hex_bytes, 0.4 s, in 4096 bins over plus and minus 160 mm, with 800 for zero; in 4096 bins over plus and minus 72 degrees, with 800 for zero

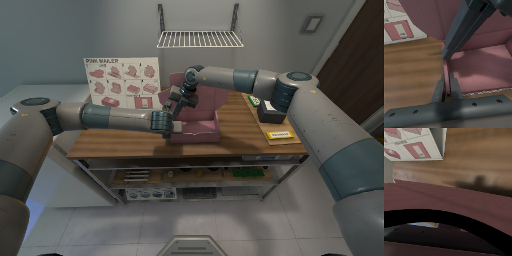R -99 520 557, -44 90 0, 90 44 1, 0. L -105 569 501, 0 83 56, 100 -1 1, 14. Base. Head 0 47. Camera 605, 0 73 68, 100 0 0

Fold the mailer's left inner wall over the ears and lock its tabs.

80874A65A800800800FFF82481A7E98067FE808C47800800800800800
